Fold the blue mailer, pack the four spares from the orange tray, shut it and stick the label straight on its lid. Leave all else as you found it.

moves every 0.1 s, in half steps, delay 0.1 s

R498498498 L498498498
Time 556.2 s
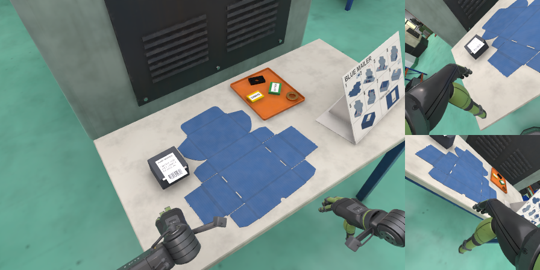C551 R584719334501600499459501591096t515488623i521606624m504606625r487607622l472604602e631646250 L469710327500600499542500409096t515512623i521394624m504394625r487393622l472396602e415675262

hold
L494496501500502498500e498508500
L488492503502506498500e494520499
L478488506502510496500e487534495
L465486509504512496500e481552492
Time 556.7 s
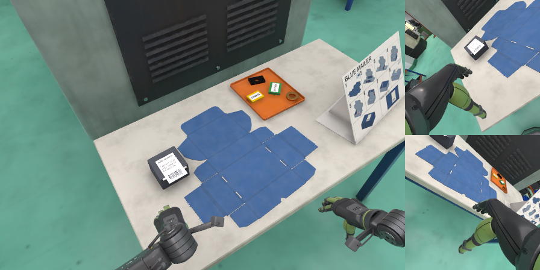C551 R584720333501600499459501591096t515488623i521606624m504606625r487607622l472604602e631646250 L467709327501600500540500408096t515512623i521394624m504394625r487393622l472396602e415677262

Re500498500 L447484511504510496500e479562488
L431488511504510496500e480568484
L412494506504508498500e475576474
L396498500506506499500e477572470
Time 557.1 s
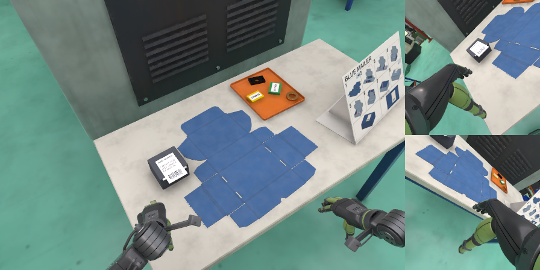C551 R584720333501600499458501591096t515488623i521606624m504606625r487607622l472604602e631647250 L455706330504600502532500405096t515512623i521394624m504394625r487393622l472396602e410690259

L383508493e476574462
L378518486500498502500e482568464
L379524477498496504500e486562463
L391528472497496506500e488554463
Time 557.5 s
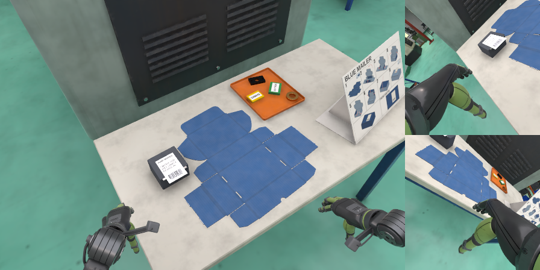C551 R584719333501600499459501591096t515488623i521606624m504606625r487607622l472604602e631646250 L431709328504600503531502405096t515512623i521394624m504394625r487393622l472396602e405705252

L405526469497496506500e491544467
L427520473496496504500e494532475
L452514481e496522482
L477506490498498502500
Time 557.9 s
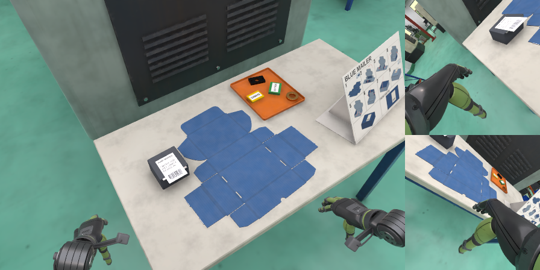C551 R584720333501600499459501591096t515488623i521606624m504606625r487607622l472604602e631646250 L412714322501600500534500406096t515512623i521394624m504394625r487393622l472396602e403715244

hold
L500498498
hold
hold
hold
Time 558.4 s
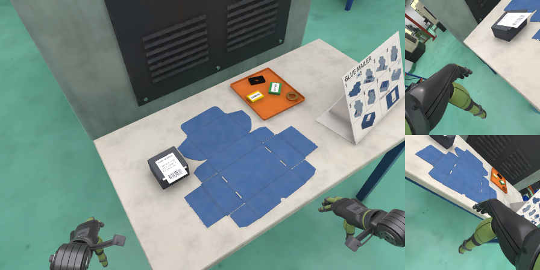C551 R584719333501600499459501591096t515488623i521606624m504606625r487607622l472604602e631646250 L411715321500600500534500406096t515512623i521394624m504394625r487393622l472396602e403716243

hold
L498498498
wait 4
R498498500
R496502504500498500500e507514509
R493504509e513524515
R491506513500496502500e516532519
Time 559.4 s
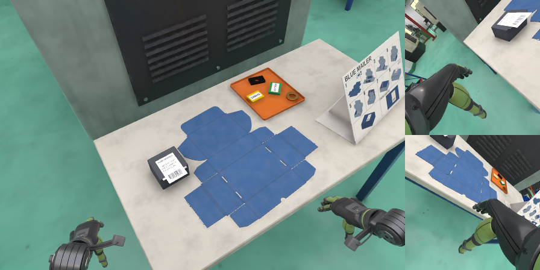C551 R583720334501600499458501591096t515488623i521606624m504606625r487607622l472604602e631647251 L410715321500600500534500406096t515512623i521394624m504394625r487393622l472396602e403716243

R488508517500494502500e516538525
R484512522500494502500e517546533
R478512524500494502500e516552541
R475512531500492502500e517562547
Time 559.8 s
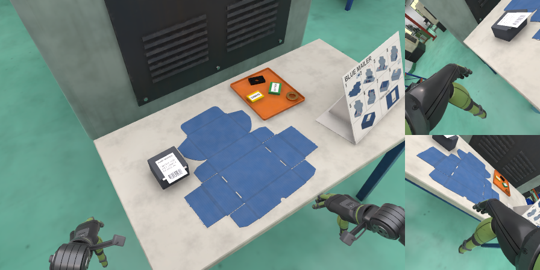C551 R580723339499600499454500589096t515488623i521606624m504606625r487607622l472604602e635656257 L410715321500600500534500406096t515512623i521394624m504394625r487393622l472396602e403716243

R471514533500492502500e511568553
R465514537500494500500e506572560
R460514540502494500500e498578564
R452512541502492502500e490580567
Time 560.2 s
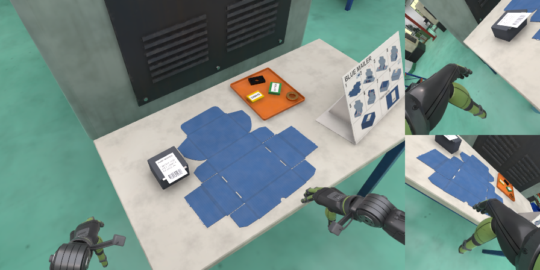C551 R574726346498600498450501587096t515488623i521606624m504606625r487607622l472604602e637670268 L411715322500600500534500406096t515512623i521394624m504394625r487393622l472396602e403716243

R446510541502494502500
R440506544502494500500
R434506543502496500500 L498498496
R427500539502496500500e451568575
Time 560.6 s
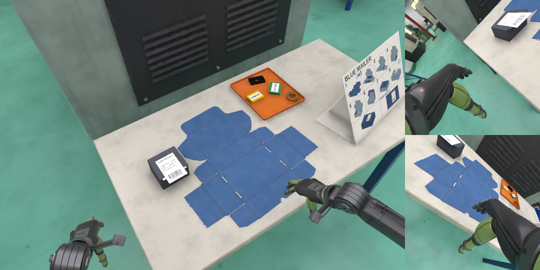C551 R564729355497600499446499584096t515488623i521606624m504606625r487607622l472604602e633687283 L410715322500600500534500406096t515512623i521394624m504394625r487393622l472396602e403716243

R423496536502496500500
R421490532
R418490528502498500500e428550565
R416486522e422544562
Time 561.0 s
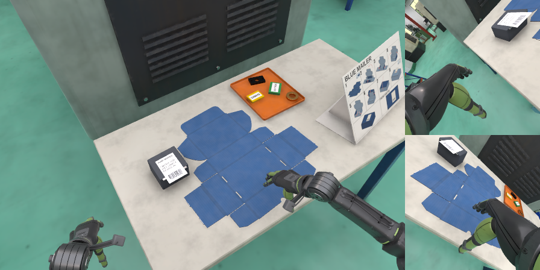C551 R545728364497600499444499583096t515488623i521606624m504606625r487607622l472604602e621700299 L410715321500600500534500406096t515512623i521394624m504394625r487393622l472396602e403716243

R417484518502498498500e419536556 L500498498
R421480512e418528550
R426478507e424520541
R430478501502500498500e427514535
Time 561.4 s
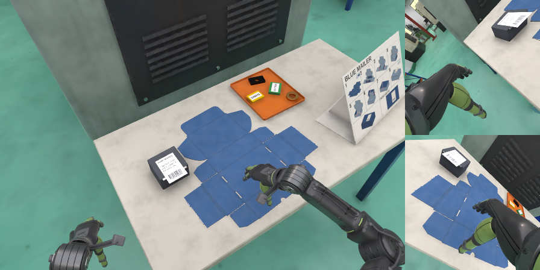C551 R530726368498600500443499582096t515488623i521606624m504606625r487607622l472604602e604708311 L410715322500600500534500406096t515512623i521394624m504394625r487393622l472396602e403716243

R438480498e434510528
R445482497e440510522
R455482494500500498500e449506517
R465484493e459500514
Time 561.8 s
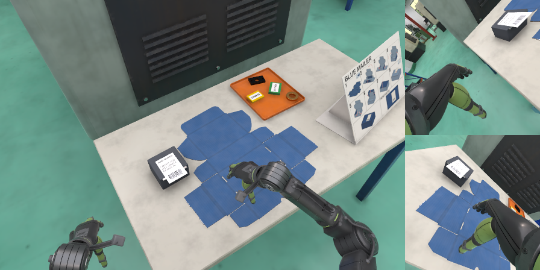C551 R515722368499600500443500582096t515488623i521606624m504606625r487607622l472604602e590711317 L410715321500600500534500406096t515512623i521394624m504394625r487393622l472396602e403716243

R473488495e469502509
R484492496
R494494497
hold
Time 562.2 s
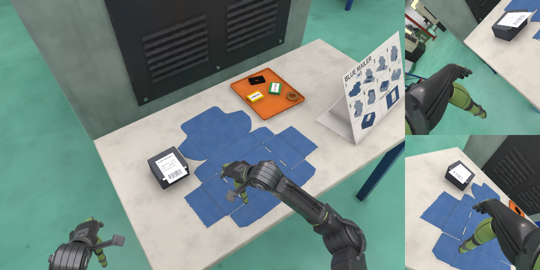C551 R510720368500600500443500582096t515488623i521606624m504606625r487607622l472604602e583711320 L410715321500600500534500406096t515512623i521394624m504394625r487393622l472396602e403716243

R500498498
hold
hold
hold
hold
R502496498
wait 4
Lt500504499i500495498m500498499
Lt498512494i500491495m500491495r500495497l500498499
Lt501519489i500480487m500483489r500490494l499491494
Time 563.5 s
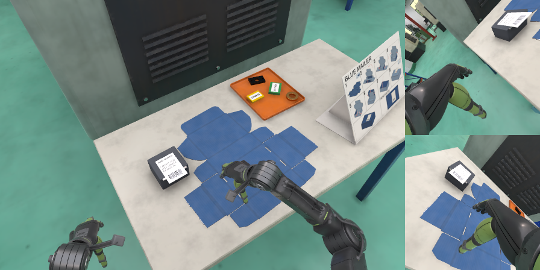C551 R510720368500600500443500582096t515488623i521606624m504606625r487607622l472604602e583711320 L410715321500600500534500406096t515512623i521394624m504394625r487393622l472396602e403716243

Lt501519486i500480485m500482487r500481487l499487490
Lt502513489i500485488r500481486l498483484
Lt499507493i500493492m500491492r500487490
Lt497502497i500498497m500495496r500494494
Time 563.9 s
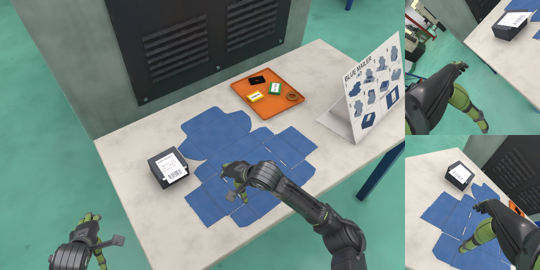C551 R510720368500600500443500582096t515488623i521606624m504606625r487607622l472604602e583711320 L410715321500600500534500406096t516534609i521372610m504375612r487376610l471383593e403716243

Lt499501499r500498498l499496496
R500496496 L500496498l499497496
R500486496e498488500 L500486498e500488500
R500472498e498474500 L502472498e500474500
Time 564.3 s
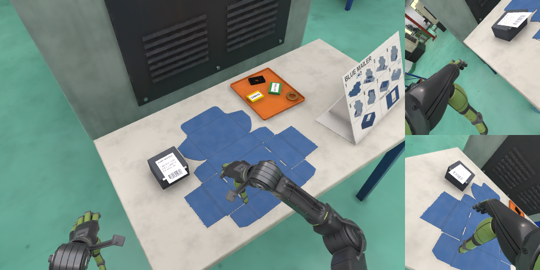C551 R510719367500600500443500582096t515488623i521606624m504606625r487607622l472604602e583711320 L410714321500600500534500406096t514536607i521370607m504370608r487369604l470376585e403716243

R500462498e500466500 L502464498e500466500
R502468498e500470500 L500470498e500472500
R502482498 L500482498e500484500
hold
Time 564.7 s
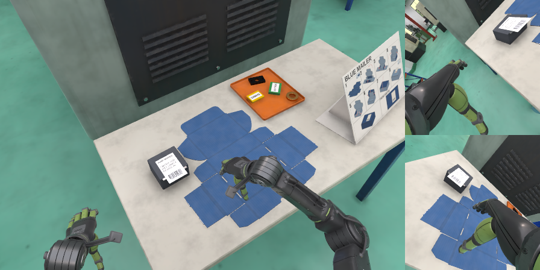C551 R510713367500600500443500582096t515488623i521606624m504606625r487607622l472604602e583704320 L410708321500600500534500406096t515536607i521370607m504370608r487369604l469375583e403710243

hold
R500498498
hold
hold
B500496501
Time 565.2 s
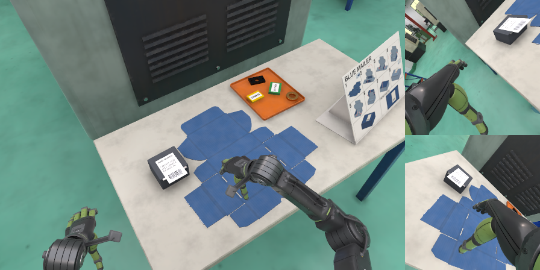C551 R510713367500600500443500582096t515488623i521606624m504606625r487607622l472604602e583704320 L410708321500600500534500406096t515536607i521370607m504370608r487369604l469375583e403709243

B500488502
B500479504
B500470505
B500461506
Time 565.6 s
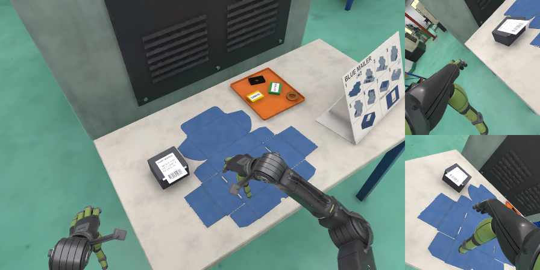C551 R514713370500600500442500582096t515488623i521606624m504606625r487607622l472604602e586704322 L414708323501600500535500406096t515536607i521370607m504370608r487369604l469375583e407709245

B501453508
B501447510
B501442510
B501438511
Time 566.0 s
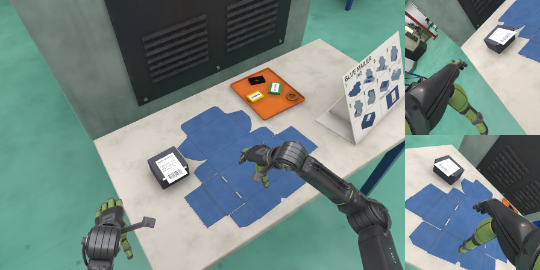C551 R529713379500600500440500580096t515488623i521606624m504606625r487607622l472604602e601704332 L431708329500600500537500407096t515536607i521370607m504370608r487369604l469375583e423709250

B501435511
B501433512
B501433511
B501434511
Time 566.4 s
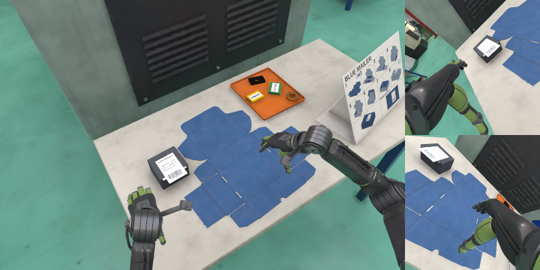C551 R549713391500600500438500578096t515488623i521606624m504606625r487607622l472604602e622704347 L452708339500600500540500408096t515536607i521370607m504370608r487369604l469375583e447709259

B501437511
B501440511
B500445510
B500451508
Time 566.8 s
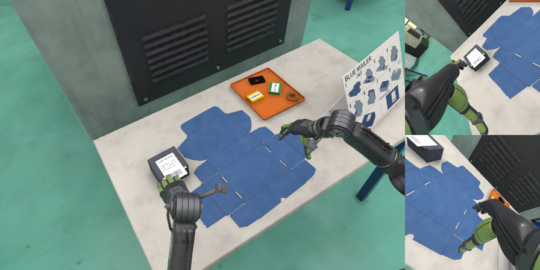C551 R568713404500600500435500576096t515488623i521606624m504606625r487607622l472604602e642704362 L473708349500600500543500410096t515536607i521370607m504370608r487369604l469375583e470709269

B500458507
B500466506
B500475505
B501484503
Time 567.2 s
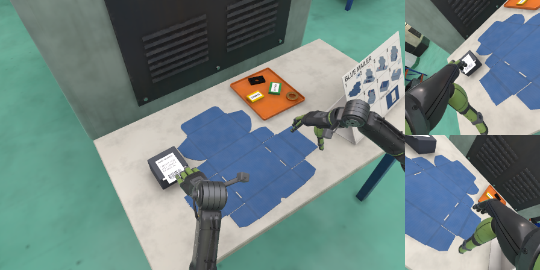C551 R579713412500600500434500575096t515488623i521606624m504606625r487607622l472604602e656704373 L485708355500600500545500411096t515536607i521370607m504370608r487369604l469375583e486709275

hold
L498500496
hold
hold
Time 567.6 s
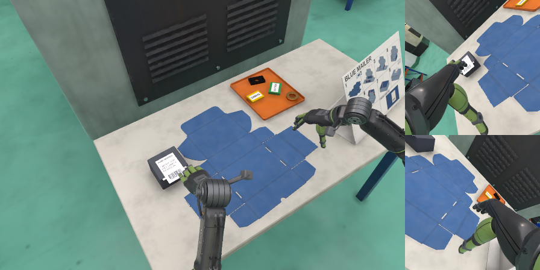C551 R580713413500600500433500575096t515488623i521606624m504606625r487607622l472604602e658704375 L487708356500600500545500411096t515536607i521370607m504370608r487369604l469375583e489709277

hold
hold
hold
hold
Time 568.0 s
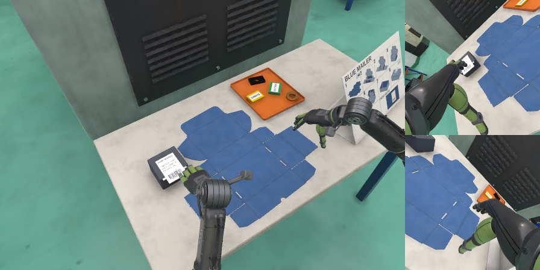C551 R581713414500600500433500575096t515488623i521606624m504606625r487607622l472604602e658704375 L487708356500600500545500411096t515536607i521370607m504370608r487369604l469375583e489709277

hold
R501504508 L504510502t500493506i500510509m500511509r500511509l503508510
R500510518500498498500 L507522505500498500500t500488509i500512510m500512510r500512510l503510511
R498514522498498498500 L509528507498496500500t500489509i500512510m500512510r500512509
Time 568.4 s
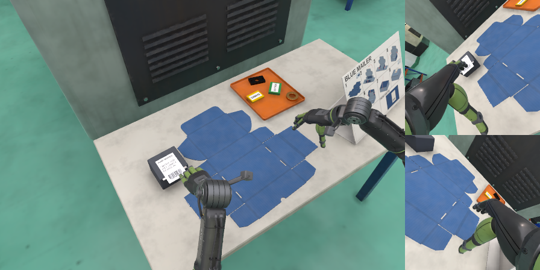C551 R580713414500600500434500575096t515488623i521606624m504606625r487607622l472604602e658704375 L487709356500600500545500411096t515535608i521372609m504372610r487371606l470376585e489710277

R498512520 L509526507t500492506i500513509m500512508r500512508l501512510
R500512520498498498500 L509528507500498498500t500495503i500513508m500513507r500512507l500510508
R500512520 L509526507500496498500t500496502i500509505m500506503r500510506l499506505
R498512520 L509526507t500496502i500506502m500505502r500504503l500504502
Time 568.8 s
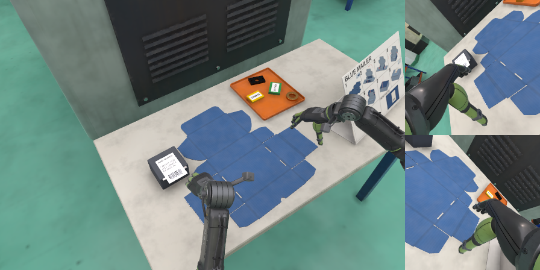C551 R580717419501600498432502574096t515488623i521606624m504606625r487607622l472604602e657704375 L489715358501600499547499412096t515523617i521388622m504389623r487388619l472392600e491713277

R498514520500498498500 L509528507498498500500t500494503i500502501m500502501r500502501
R500514520 L507528507498498500500t500494503m500499500
R498512520 L507526507498496500500t500495501i500505502m500504501l499498499
R498512520500500500500 L509526507t501500500i500501500m500501501
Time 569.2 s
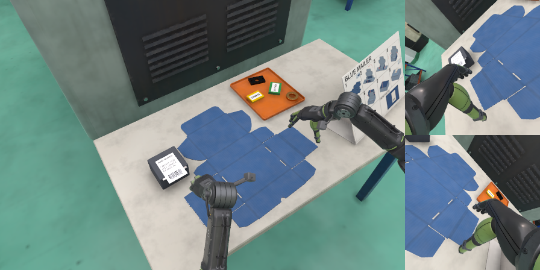C551 R580721425503600497432504573096t515488623i521606624m504606625r487607622l472604602e655704375 L491722360501600497549497413096t515515621i521394624m504392624r487393621l473399604e492716277

R500512522498498498500 L509526507500498498500t500496502i500501500m500501500
R500510522 L509526507500496498500t500486504i500505501m500503500
R498512520500498498500 L505528510t500499501i500496499m500499500
R498514520 L489536527498496500500t500502500i500493498m500499500
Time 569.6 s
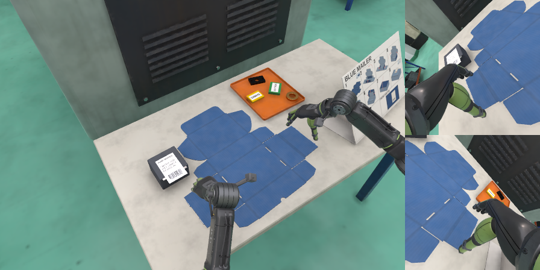C551 R580724430504600496431506572096t515488623i521606624m504606625r487607622l472604602e653704376 L492728362502600497552496414093t515507624i521403627m504395625r487393621l472396602e494719278

R498512520498500498500 L476540540498494498500m500498500
R500512522498500498500 L481526530498496498500
R500512520 L491508511
R498512518500498500500
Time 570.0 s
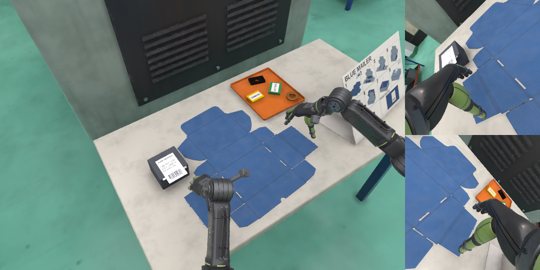C551 R579727435505600494430508571096t515488623i521606624m504606625r487607622l472604602e649703376 L489735368503600495554494416096t515513623i521394624m504394625r487393621l472396602e497719281

R498512518500498498500
R498514520500498498500
R498514520
R498514518500500500500
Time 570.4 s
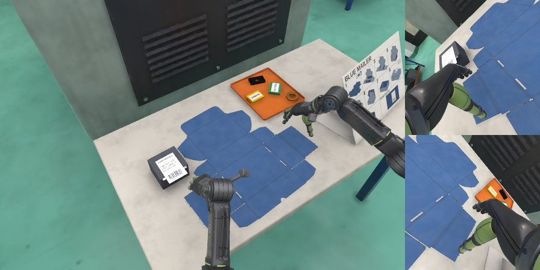C551 R579731439506600494429509570096t515488623i521606624m504606625r487607622l472604602e646702376 L489735368503600495554494416096t515513623i521394624m504394625r487393621l472396602e497719281

R498516516500500498500
R497518514500498498500
R497520512
R495520511500500500500
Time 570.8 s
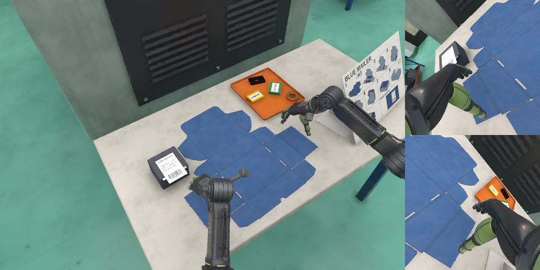C551 R578735443508599493429511569096t515488623i521606624m504606625r487607622l472604602e642702376 L489735368503600495554494416096t515513623i521394624m504394625r487393621l472396602e497719281

R495522509
R495522509
R495522507
R496518504
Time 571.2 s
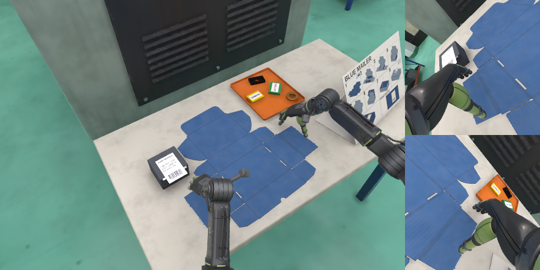C551 R577740445508599492429511570096t515488623i521606624m504606625r487607622l472604602e639702376 L489735368503600495554494416096t515513623i521394624m504394625r487393621l472396602e497719281

R498514502
R500510498
R500508498 L498498500
R500506498 L487496509
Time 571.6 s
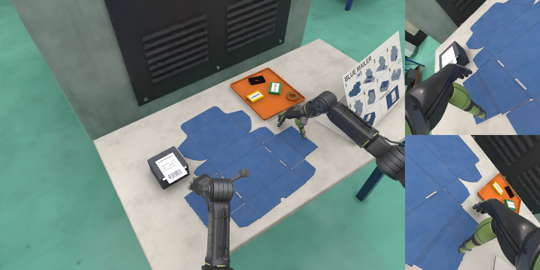C551 R576743446508599493429511570096t515488623i521606624m504606625r487607622l472604602e637703375 L489735368503600495554494416096t515513623i521394624m504394625r487393621l472396602e497719281

R500506496 L472500521
R502506496 L465528530
R502506498 L465556532
R500506498 L480560520
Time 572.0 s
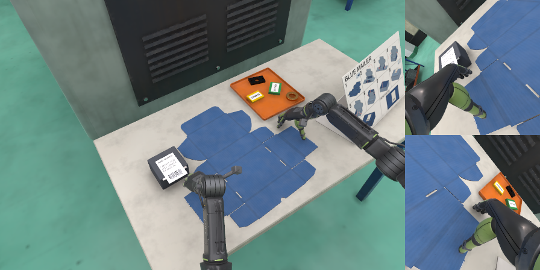C551 R576745446507599493429510570096t515488623i521606624m504606625r487607622l472604602e637704375 L483739373503600495554494416096t515513623i521394624m504394625r487393621l472396602e497717284

R500508498 L493542507
L500522498
Rm500502500
R502508498 L500508498
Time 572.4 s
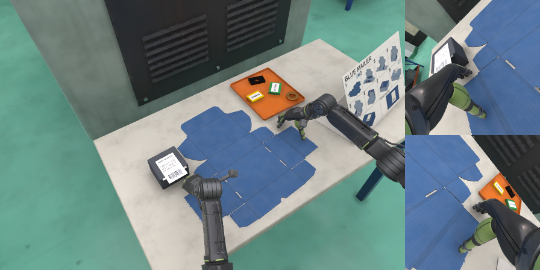C551 R576746446507600494429509570096t515488623i521606624m504606625r487607622l472604602e637704375 L481746375503600496554495416096t515513623i521394624m504393625r487393621l472396602e499719284

hold
R504506496 L502508496m500500501
R510506483 L510506483
R521504468m499502501 L519504466
R529504449m500499501 L521504452496502498500
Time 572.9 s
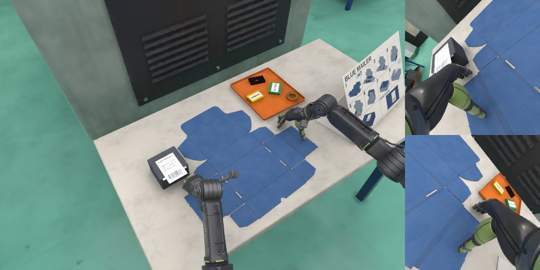C551 R576746446507600494429509570096t515488623i521606624m504607625r487607622l472604602e639705375 L481746375502600496554496416096t515513623i521394624m504393625r487393621l472396602e499720283

R532504435496502498500m500496502 L523504444496504498500m500505502
R531504429496504498500m501494502e567526488 L521504442m500506502
R531504427496504498500e565518488 L521504442498504496500
R531506427496504496500m501494501 L519504442496504496500m500507501
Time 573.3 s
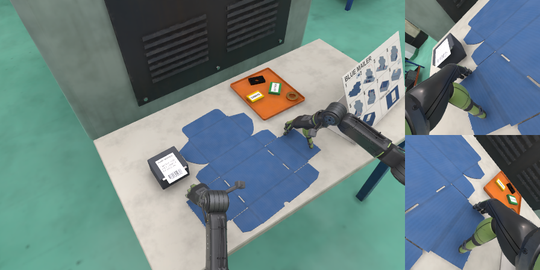C551 R583746434506600494430508571096t515488623i521607624m503610625r487607622l472604602e654712373 L486746365502600496552496415096t515513623i521393624m504390625r487393621l472396602e497725274

R529506427496504496500m501494501 L519504442496504498500i500502501e485508453
R529506427i500499500m501493501 L521506442496504498500m500507501
R531506425496504498500 L521506442
R531506427m501494501 L521504442496504496500
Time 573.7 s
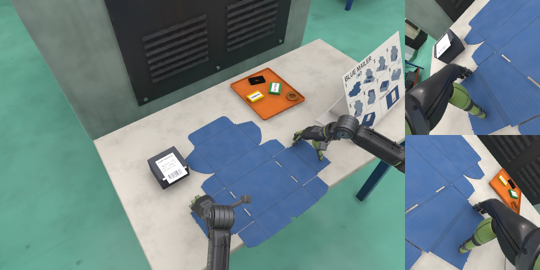C551 R589745419506600494432508573096t515488623i521606624m504608625r487607622l472604602e666715369 L490746353501600496550496413096t515513623i521395624m504393625r487393621l472396602e494727264

R529506427494504497500m501494501 L521504442
R529506429494504497500 L521506444496504498500i501500500
R530506431i500501500 L519506448
R523506450 L516506460
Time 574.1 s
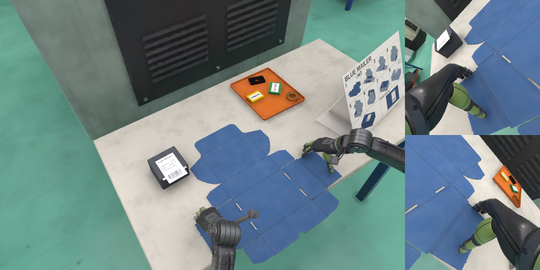C551 R595745405505600494434508575096t515488623i521605624m504607625r487607622l472604602e677716365 L494746342502600496547496412096t515513623i521395624m504394625r487393621l472396602e492729254

R513506471496500496500 L512504475
R507506485 L507504487
R501504494
R498498502 L498496502
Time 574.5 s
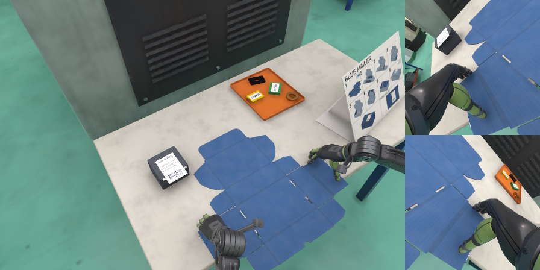C551 R598745398506600494435508575096t515488623i521606624m504606625r487607622l472604602e681716363 L496746337502600496547496412096t515513623i521395624m504394625r487393621l472396602e492730250

R495486509 L495486509
R495468509 L495466511498502498500i500499500
R495454507m500501500 L497452506m500498499
R498464502m499504499 L498464502i499500500m500496499
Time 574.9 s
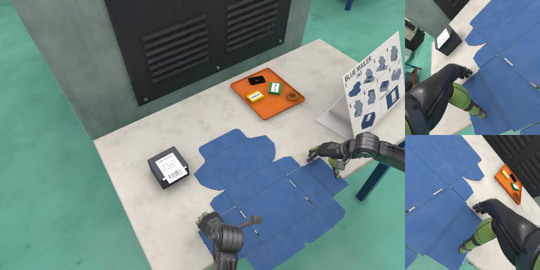C551 R597743399507599492435510575096t515488623i521606624m505602626r487607622l472604602e679715365 L495744338502600494547494412096t515513623i522395624m504398626r487393621l472396602e491728253

hold
Rm499503499
Lm500499500
Rm500501500 B499500500
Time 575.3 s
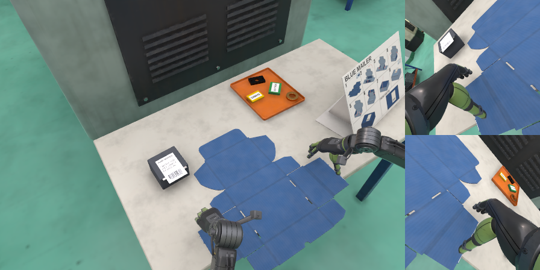C551 R596738400507599492435511575096t515488623i521606624m504606625r487607622l472604602e678714366 L495739339503600494546494412096t515513623i521394624m504394625r487393621l472396602e491726255

B491498500
B478496501
B469495501
B471495501
